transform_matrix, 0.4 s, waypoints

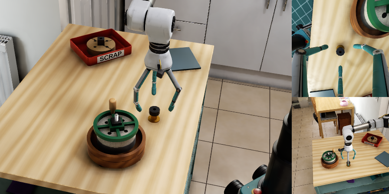R 495 -254 70, 0 0 -100, 49 -87 0, 99, tips 0 -54 199, 50 29 200, -48 28 199. Base. Camera 1166 629 932, -46 -65 -60, -83 55 4
matrix: 0.874 0.486 0.000 0.495 0.486 -0.874 -0.002 -0.254 -0.001 0.002 -1.000 0.070; gripper: 0.099; thumb: 0.000 -0.054 0.199; index: 0.050 0.029 0.200; middle: -0.048 0.028 0.199
base: 0.000 0.000 0.000

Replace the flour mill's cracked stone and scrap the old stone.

matrix: 0.873 0.487 0.001 0.496 0.487 -0.873 -0.002 -0.254 0.000 0.002 -1.000 0.040; gripper: 0.065; thumb: 0.000 -0.038 0.199; index: 0.033 0.019 0.200; middle: -0.034 0.020 0.199
base: 0.000 0.001 0.001
